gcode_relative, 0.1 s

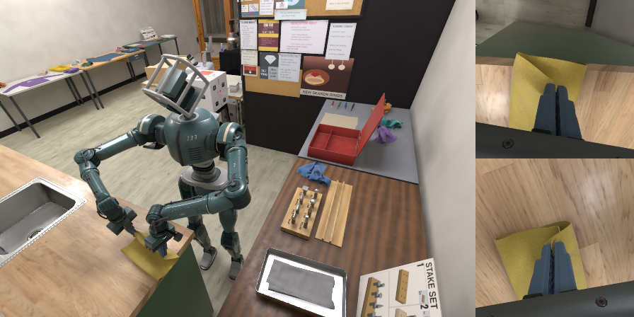R 432 -159 133, -14 2 -99, -96 23 14, 2. L 494 62 161, 16 -7 -98, 95 -24 17, 2. Base. Camera 847 568 1005, -74 -30 -61, -33 94 -7

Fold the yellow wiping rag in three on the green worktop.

T1 G91 G1 X7.1 Y-1.0 Z-5.9 A0.0 B0.5 C0.0 S0.0
T2 G91 G1 X10.2 Y-1.8 Z-8.5 A0.4 B2.2 C0.2 S0.0
